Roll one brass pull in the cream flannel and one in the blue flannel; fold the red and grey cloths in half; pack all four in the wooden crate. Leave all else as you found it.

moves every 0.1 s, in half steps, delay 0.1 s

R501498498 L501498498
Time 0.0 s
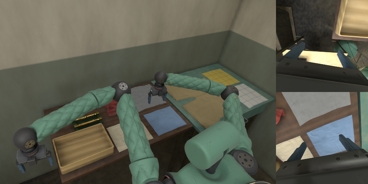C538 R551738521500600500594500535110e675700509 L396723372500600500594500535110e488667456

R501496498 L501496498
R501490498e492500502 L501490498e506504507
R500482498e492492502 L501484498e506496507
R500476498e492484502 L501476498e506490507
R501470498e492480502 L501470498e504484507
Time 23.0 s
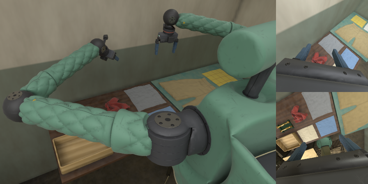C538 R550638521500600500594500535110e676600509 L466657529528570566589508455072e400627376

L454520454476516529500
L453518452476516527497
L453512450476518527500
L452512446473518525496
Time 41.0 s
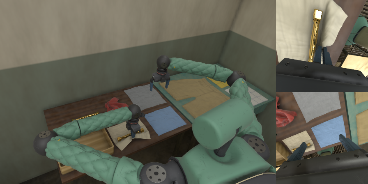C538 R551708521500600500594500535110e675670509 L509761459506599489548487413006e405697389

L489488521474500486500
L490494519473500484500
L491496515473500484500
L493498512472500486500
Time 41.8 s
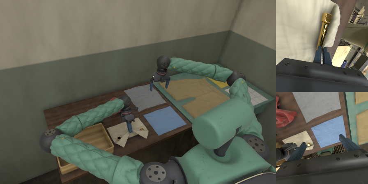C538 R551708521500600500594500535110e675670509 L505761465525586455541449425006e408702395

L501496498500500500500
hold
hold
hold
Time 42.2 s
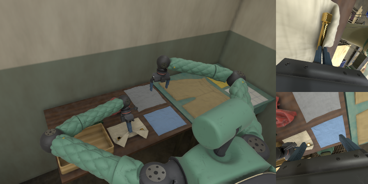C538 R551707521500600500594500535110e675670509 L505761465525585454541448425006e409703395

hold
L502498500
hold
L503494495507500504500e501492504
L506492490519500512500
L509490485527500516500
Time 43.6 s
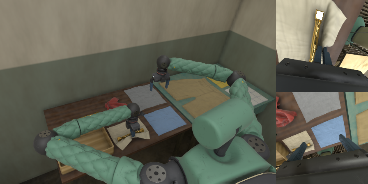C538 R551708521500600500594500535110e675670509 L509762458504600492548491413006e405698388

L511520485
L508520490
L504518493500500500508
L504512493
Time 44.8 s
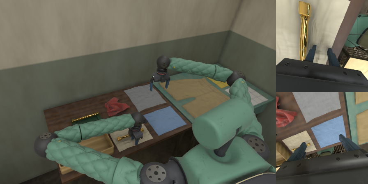C538 R551708521500600500594500535110e675670509 L513769451500600500548500412038e405701388

L503498495
L501486498
L501468498500500500493
L494444493500500500496
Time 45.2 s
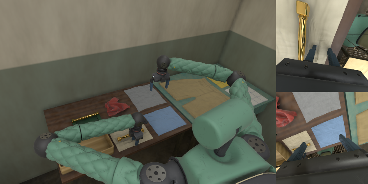C538 R551708521500600500594500535110e675670509 L513769450500600500548500412038e405701388

L484426485e489460480
L484440485
L492468492
hold
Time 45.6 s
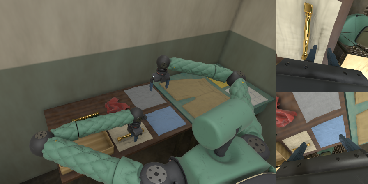C538 R551708521500600500594500535110e675670509 L510757448500600500548500412034e403694384

L502498500
hold
hold
hold
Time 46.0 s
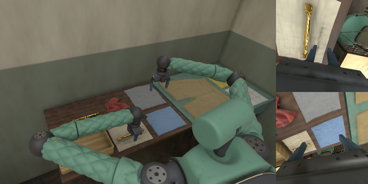C538 R551708521500600500594500535110e675670509 L510756448500600500548500412034e403694384

R496516468500498500492 L494498491500484500500
R491536438500496500484 L484498483500468500500
R487548421 L478498479500460500500
R488542425500496500486 L481498480500462500497
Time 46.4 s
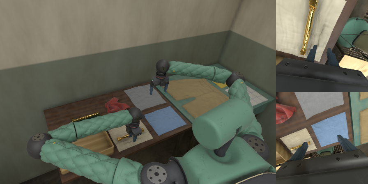C538 R549713513500600500593500536094e674672509 L508756446500600500561500420034e402694381

R491542428500496500500 L482498484500460502497
R492544432500496500491e483524506 L482498484500460502500
R492544434500496500500e483522506 L484498483500460500500
R491542436500496500492e481522507 L486500483500460500500
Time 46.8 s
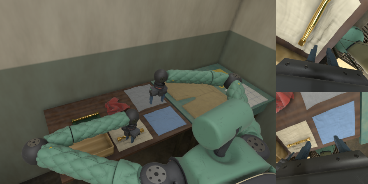C538 R547722499500600500592499539077e672676510 L504756443500600500580500440031e400695374

R491542436498496500500 L486500485500460500500
R492540442498496500492 L486500487500460500500
R492540444500496500500 L486500487500460500500
R491540447500496502492 L488500486500462500500
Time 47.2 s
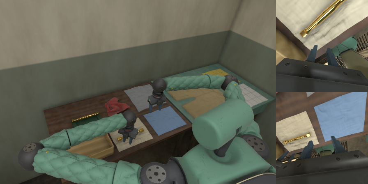C538 R544731487500600500591500541061e668680511 L500757440500600500594500466031e398695368

R491540449500494502500 L489500488500462502500e496500484
R494540452500496500492 L491500488500460502500e497500486
R495538454500496500500 L491500490500460500500e496498484
R493538456500496500491 L491500490500460500497
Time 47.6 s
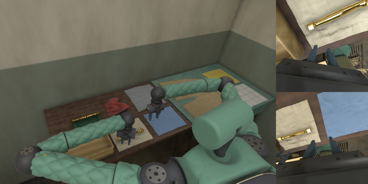C538 R542740476500600501590500544045e663684512 L498757438500600500600500493031e397695364

R492536461500496500500 L493500489500460500500
R493536465500496500492 L495502489500460500500
R494538467498496500500 L496502493500460500500
R494536467500496500500 L497502495500460500500
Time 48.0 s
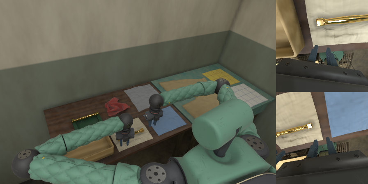C538 R540748469500600500588499547028e658689513 L496758436500600500598500522028e397695360

R495534470e478522501 L499502494500462500500
R495534472500498502500e482520500 L498504492500464500500
R496534476 L499506494500476500500
R496534476 L499512496
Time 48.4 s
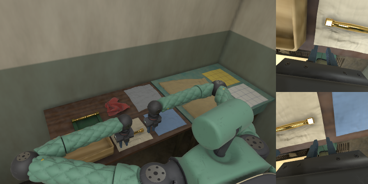C538 R539756463500600500588500548028e654693513 L495759435500600500588500547028e396696358

R497532478 L501516496
R498532482 L501522496
R496532484 L501526496
R497528486 L501524498
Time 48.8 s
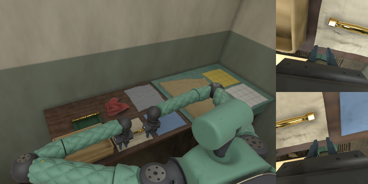C538 R538763459500600500588500548028e651698513 L494764434500600500587500548028e396698357

R500518490 L503516497
hold
hold
L502496500
hold
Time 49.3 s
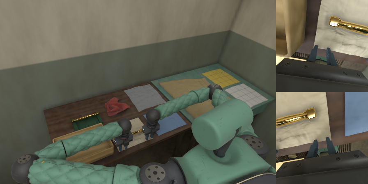C538 R537766458500600500587500548028e649701513 L494767434500600500588500548028e396700356

hold
R502496500
hold
R504496499
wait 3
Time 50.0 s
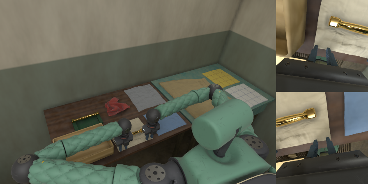C538 R537766458500600500588500548028e650701513 L494767434500600500588500548028e396700356

R501504498 L502504500
R501510498 L502508500e504500509
R501514498 L502512500
R500514500 L502510500
hold
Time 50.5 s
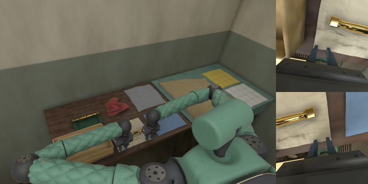C538 R537768457500600500587500548028e649702513 L494768434500600500588500548028e396700357

R501500498500500500495 L502500500500500502491
R500500498 L504500501
R497500497500500500490 L507500502
R497500497 L507500502498500500497
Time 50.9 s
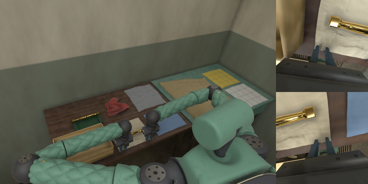C538 R537769457500600500588500548023e649703513 L494769434500600500588500548020e397700357

R497500497500500500492 L507500502498500500490
R497500497 L507500502500500500495
R497500497500500500495 L506500501500500500495
R497500495500500500495 L509500502
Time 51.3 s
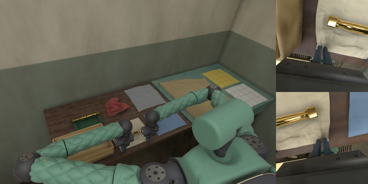C538 R536769457500600500587500548010e647703513 L495769435500600500588500548009e397701359

R497500495 L511500503500500500494
R497500495
hold
hold
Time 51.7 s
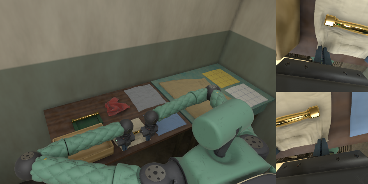C538 R535769456500600500588500548002e646703513 L497769436500600500588500548006e397701361

hold
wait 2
R502490500 L502490500
R500480502 L500480502
R499470504 L499470504
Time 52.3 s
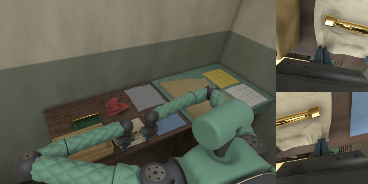C538 R534768457500600500588500548002e646703513 L497768436500600500588500548006e397701361

R499468504 L499468504
R496466509496500499500 L498466509495500497500
R493464514491500496500 L495464514490500494500
R492466518488500493500 L492464518488500493500
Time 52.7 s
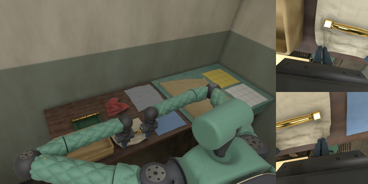C538 R533762458501600498588500548002e646700513 L496762437501600498588500548006e397699361

R491468521485500491500 L491468521486500493500
R489472521483500490500 L489472523484500492500
R489474521479500489500 L489474523479500489500e504492526
R487478524476500487500 L487478524476500487500e505492528
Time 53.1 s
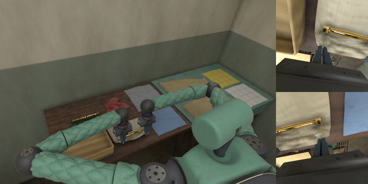C538 R531756463508599487588500548002e645697513 L493756442507599487588500548006e397696363

R486482528476500487500 L486482528476500487500
R485484530476500487500 L485482530476500487500
R485486530476500487500 L485486532476500487500
R489490521 L491490521484500492500
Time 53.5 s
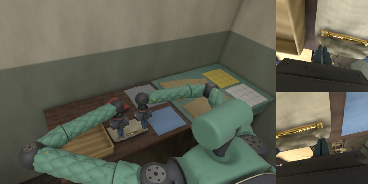C538 R528753469517594470587500548002e642699513 L490753448516594470588500548006e398695369

R498494507495500497500
hold
R503496497
hold
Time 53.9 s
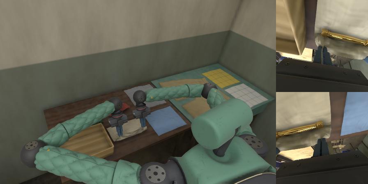C538 R527752471519592466587500549002e640700513 L489753450519592465588500548006e399695371

hold
R502500500 L500500502
R502500500
L502500500
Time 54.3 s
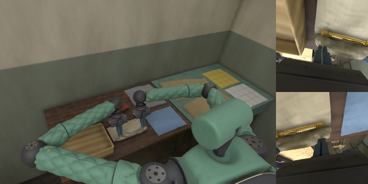C538 R526753471519592466587500548002e640700513 L489753450519592465588500548006e399696371

hold
hold
hold
R495494514491500496500 L495494512490500494500
R488492526481500490500e475510498 L488490526481500490500
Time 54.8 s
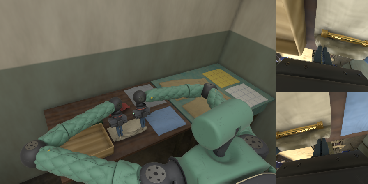C538 R526753471519592466587500548002e640700513 L489753450519592465588500548006e399696371

R483492533474500486500 L484492535476500487500
R483496533474500486500 L483494533476500485500
R481502533474500486500 L483502533474500486500
R483510533476500485500e453506495 L483510533474500486500
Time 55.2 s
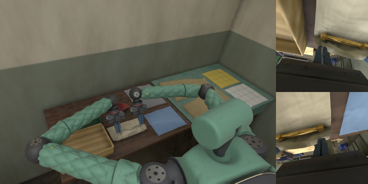C538 R523752477526584452587500549002e635702513 L485752456526584452588500548006e401697378

R485518530476500485500e445494495 L485520530474500486500
R486524528476500485500e447488494 L486526526474500486500
R490528519479500489500e449492494 L490526519479500491500
R495526514486500493500e464502495 L495526514486500493500
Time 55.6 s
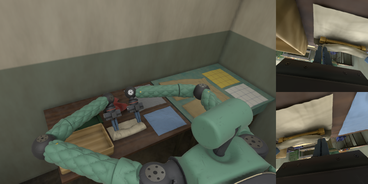C538 R519756484535570438587500548002e626701512 L482756463534570437588500548006e405702386

R496522509490500494500e469512493 L498522509490500494500
R498522507491500496500e469512493 L499522506491500496500
R499522504490500494500e463506493 L499522504491500496500
R500520502491500496500e469508493 L500522502490500494500
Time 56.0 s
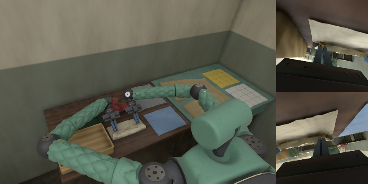C538 R518762486538562432587500548002e621701511 L480762465537562431588500548006e407706390

R500514500495500497500e474508494 L500512500
R502504500 L502502500
hold
hold
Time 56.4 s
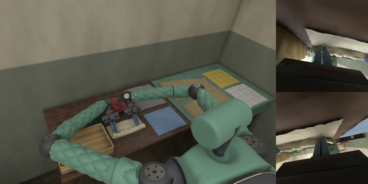C538 R518765487539558429588500548002e618700511 L480765466539558428588500548006e408708391

hold
hold
hold
R501496498 L502496500
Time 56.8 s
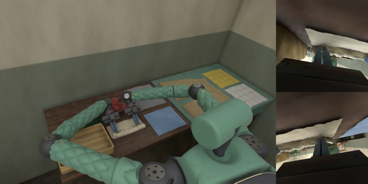C538 R518765487539558429588500548002e619700511 L480765466539558429588500548006e408708391

hold
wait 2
R504498499500500500520 L502496500500500500516
hold
hold
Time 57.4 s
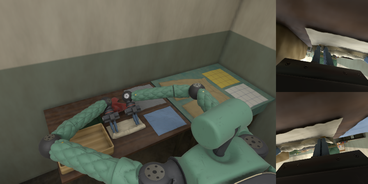C538 R518765487539558429588500548010e619700511 L480765466539558429588500548021e408708391

hold
R501496498
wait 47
R496496509 L498498507e510496522
R490496519500500500504 L494496516500500500504e511488528
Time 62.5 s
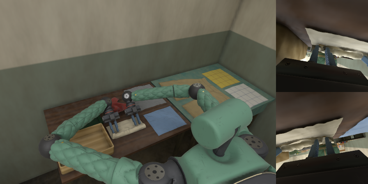C538 R518765486539558429588500548022e619700511 L480765466539558429588500548022e408708391

R489496523 L489494523e511488528
R491492521500500502506 L489492521500500502506e510492524
R491474521507500504500 L486476526507500504500e509468529
R490454519515500509500 L484458529515500509500e506452523
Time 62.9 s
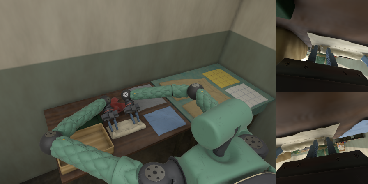C538 R515764492539559429588500548028e616699510 L477764471539558429588500548028e409703395

R494442516519500510500 L481440531519500512500e501452512
R495438512519502510505 L479436530519502510504e503464512
R495454503522510505500 L474444527521510503500e502474510
R495468497525522500500 L467458525524520498500e502468510
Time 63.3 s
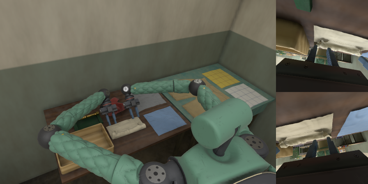C538 R514755494535568436588500548033e618691511 L473755476535568436588500548032e408694395

R496482491528528497500 L458466521524526496500e501472506
R497478486529530499505 L451462518526528496504e499464502
R497480478529528499500 L444464514525528494500e497472495
R500484475526528498503 L439464513525528494500
